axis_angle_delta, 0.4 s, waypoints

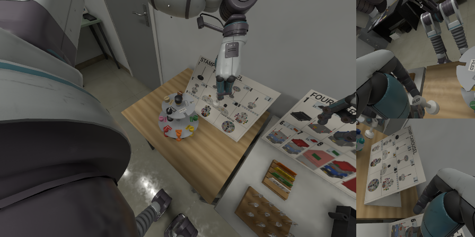R 621 -163 314, 10 -5 -99, 50 87 0, 16, tips 21 33 153, 23 83 154, 9 55 93. L 524 155 306, 11 -14 -98, 82 58 1, 7, tips 22 -39 152, 24 -76 154, 9 -56 78. Base. Head 44 57. Camera 186 49 620, 39 38 -84, 69 -72 0

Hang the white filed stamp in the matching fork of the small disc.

right position: 0.0 0.0 0.0; rotation: -0.79 -0.60 -0.11 0.1; thumb: 0.0 0.0 0.0; index: 0.0 0.0 0.0; middle: 0.0 0.0 -0.1
left position: -10.1 1.2 -4.1; rotation: 0.00 0.05 -1.00 19.9; gripper: 0.0; thumb: 0.5 -2.4 -0.8; index: 0.3 2.3 -0.8; middle: 0.0 0.0 0.0
base: 0.0 0.0 0.0
head: -0.1 -0.1
